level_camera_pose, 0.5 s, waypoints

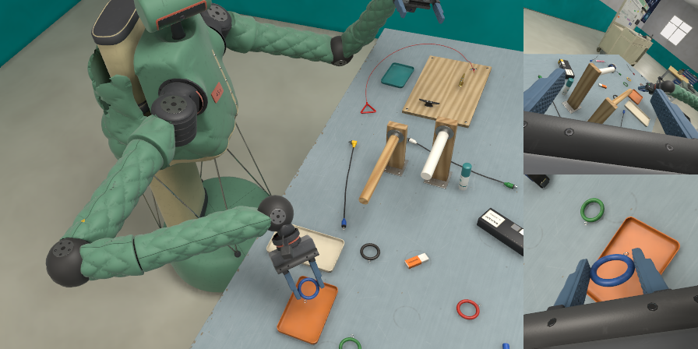R -41 1219 708, 30 76 -57, -93 9 -36, 54. L 348 950 1425, 6 7 -100, -94 -33 -8, 110. Camera 1315, -10 74 67, 99 13 0
R490805427530576443407509464054 L587737606506507400406467492110

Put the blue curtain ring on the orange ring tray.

R488808425524577440407500463044 L587738606506507400406467492110
